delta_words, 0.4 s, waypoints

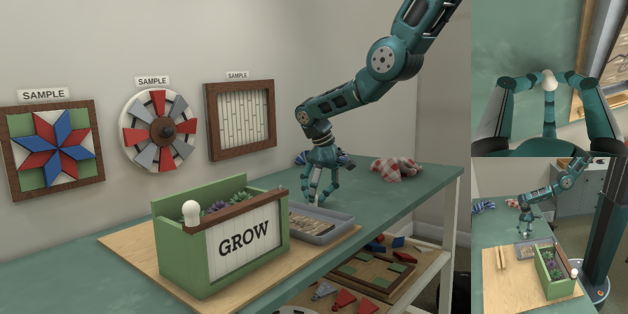R 203 329 952, -27 96 -2, -96 -27 -9, 26, tips 0 -22 153, 18 10 153, -19 11 153. Base. Camera 361, -1 21 98, 100 7 0

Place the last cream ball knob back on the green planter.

R up 1 away 1 close 17t500507498i494496497m509495495 B500500500
